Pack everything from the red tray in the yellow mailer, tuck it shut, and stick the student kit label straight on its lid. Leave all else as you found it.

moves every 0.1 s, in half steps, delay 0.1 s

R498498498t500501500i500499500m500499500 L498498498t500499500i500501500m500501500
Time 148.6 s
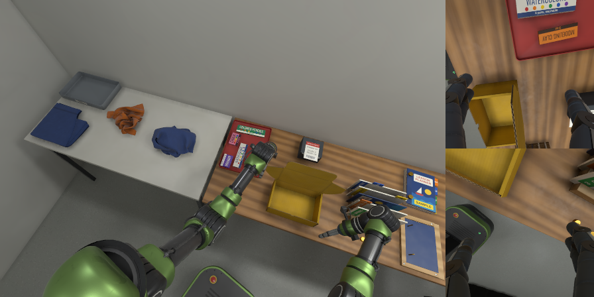C561 R625759292501600502598498520126t500425646i512574647m488574647e586684230 L553750373506600502553496585126t500575645i512426647m488426647e487697288

R502498498t500509500i500491500m500491500 L501496496500498498500t500491500i500509500m500509500
R506498497502504498500t500512500i500488500m500488500 L505492493497492492500t500488500i500512500m500512500
R509496494504506497500t500511500i500489500m500489500 L512484488492484487500t500489500i500511500m500511500
R511498494503506495500t500510499i500490499m500490499 L519476481489476480500t500489500i500511500m500511500
R513496494505508495500t500511500i500489500m500489500 L527468477486472474500t500489500i500511500m500511500
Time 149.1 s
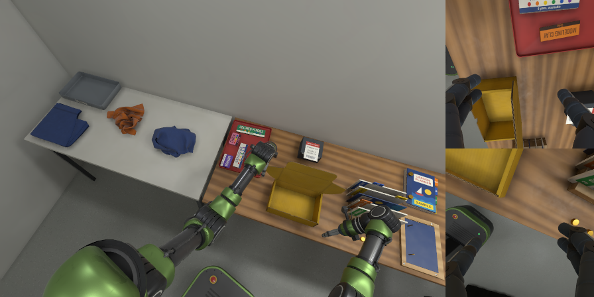C561 R626759292502600503598497518107t500437646i512561647m488561647e586684230 L554749372510599499548496588108t500563646i512438647m488438647e487697288

R517496495505508495500t500511500i500489500m500489500 L530464475483468468500t500489500i500511500m500511500
R521494495505512495500t500512500i500488500m500488500 L533460476482466466500t500489500i500511500m500511500
R527494494507512493500t500511500i500489500m500489500 L535458476480464467500t500489500i500511500m500511500
R529494491507514493500t500511500i500489500m500489500 L537456478480464467500t500489500i500511500m500511500
R531496491509516492500t500504500i500497500m500497500 L537454478480464467500t500489500i500511500m500511500
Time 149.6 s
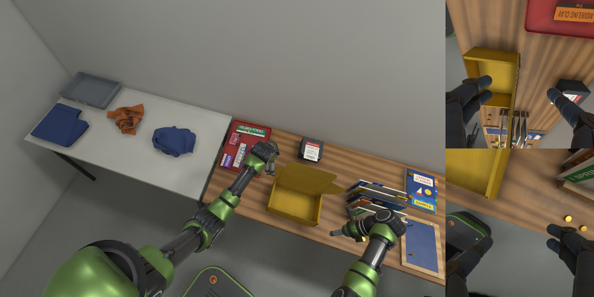C561 R631758292506600506599493511074t500454646i512545647m488545647e587686227 L561742367532594493526498597075t500547646i512455647m488455647e485698286

R531494489509516492500t500513498i500490499m500490499 L535454480480464467500t500489500i500512500m500512500
R533492489509516492500t500503500i500498500m500498500 L534454482480466467500t500488500i500512500m500512500
R533490489509516491500t500514498i500489499m500489499 L534452484480466465500t500496499i500503499m500503499
R533490489509516491500t500497500i500501500m500501500 L534452486480466465500t500487497i500510498m500510498
R533490489509518491500t500497500 L533450489480466465500t500496499i500503499m500503499
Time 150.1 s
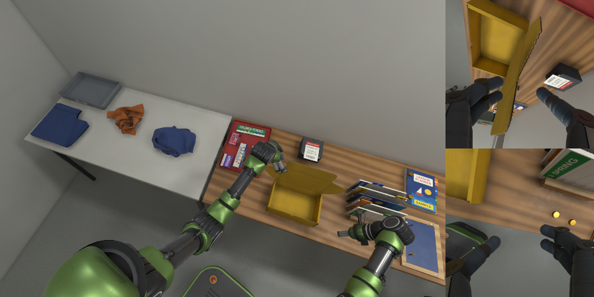C561 R638757290513599511599488499052t500466645i512535646m488535646e587688223 L569732364555583491502509600048t500533645i512468647m488468647e485700284

R534488486509518492500 L531450489478466467500t500487497i500510498m500510498
R532488485509518492500 L531450491478466467500t500502501i500499501m500499501
R532488485509516492500 L529448493478466467500t500493499i500505500m500505500
R530488485509516492500 L528448496478468465500t500506502i500497501m500497501
R532486485511518492500 L526448498478468465500
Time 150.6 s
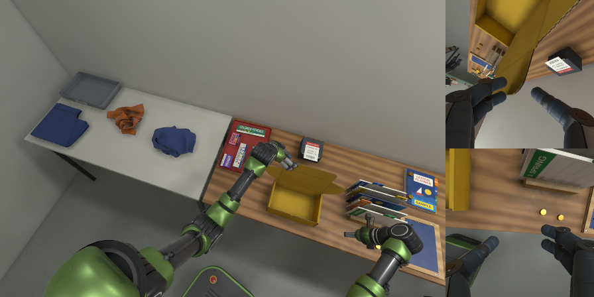C561 R645755288519597515598483486060t500461645i512538646m488538646e587691219 L576722362575567496482525595032t500524644i512475646m488475646e484701283

R530484483511518492500 L524448498478468465500i500497501m500497501
R529484481509518491500 L522448500478468465500
R529484481509516491500 L521448503478466465500
R530484483509516492500 L517448505478468465500
R527484481509516492500 L515450506478468465500
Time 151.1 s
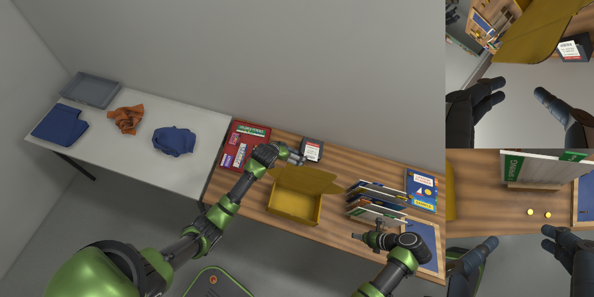C561 R652752285527595518594479473060t500461645i512538646m488538646e586694215 L582711363588547506470545584040t500529645i512472647m488472647e484701281

R527480479509518492500 L513450506478468465500
R527478477509518492500 L511452506476468465500
R527478479509518492500 L509452509476468465500
R525478478509518492500 L506452511476468465500
R525478478509518492500 L504454512476468465500
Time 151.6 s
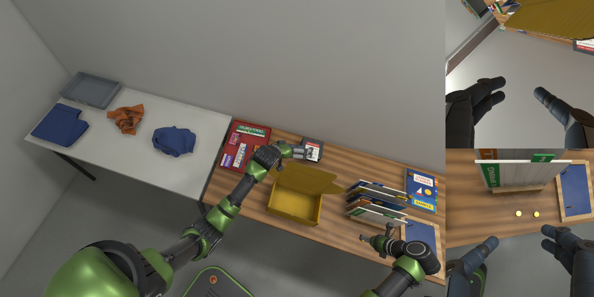C561 R658749281534592521589476461060t500461645i512538646m488538646e585696211 L585701365594527521466565568040t500529645i512472647m488472647e484702280

R522476476511516492500 L502456514476470465500
R522476476511516492500 L500458514476470465500
R522476474509516492500 L496460515476470465500
R522474474509518492500 L494460513476470465500
R518474475509518492500 L492462513476470465500
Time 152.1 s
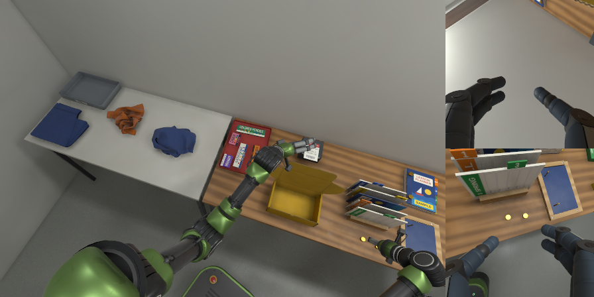C561 R664744276542588522581475448060t500461645i512538646m488538646e583699206 L585692369591507540473584547040t500529645i512472647m488472647e484703278

R518472473509518492500 L490464516476470465500
R518470473509518492500 L488468516476470465500
R518470473509518492500 L486470516476470465500
R516470473511516492500 L484472517476470465500
R514470471511516492500 L482474515476470463500
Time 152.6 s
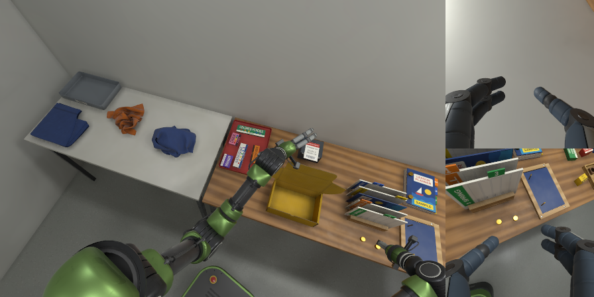C561 R668738271549585522573475436060t500461645i512538646m488538646e581702202 L583685373581495558487595527040t500529645i512472647m488472647e484703277

R513470469509516492500 L480478515474470464500
R511470470509518492500 L478480514474470464500
R512466472509518492500 L476484514474470466500
R511466470509518494500 L476486514476470465500
R511468470509518494500 L474488512476470465500
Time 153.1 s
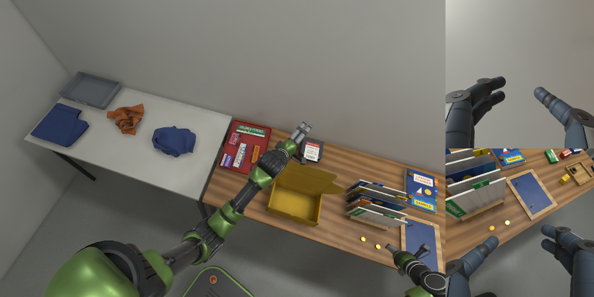C561 R671732265555581522564476427060t500461645i512538646m488538646e578704199 L579681376565488575507599509040t500529645i512472647m488472647e485703276

R511468470509518492500 L474490512476472463500
R509466470509518492500 L471494511474472464500
R509466470509518492500 L471496509474472464500
R509466470509518492500 L471498507474472464500
R509466470509518492500 L471500507474472464500
